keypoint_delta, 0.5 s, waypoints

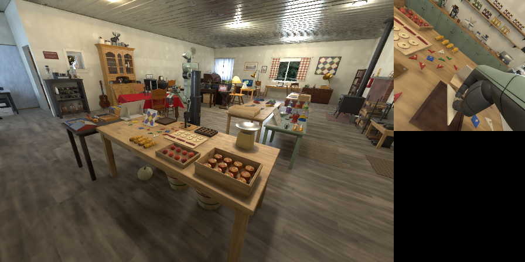R -375 484 2200, -1 100 0, -59 0 -81, 0, tips 19 42 149, 22 69 150, 8 53 80, -13 50 71. Base. Camera 756, 1 38 92, 100 -3 0

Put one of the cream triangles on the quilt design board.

R480601524490499505511499497t501505499i500495498m500499501r500500500 B500500499
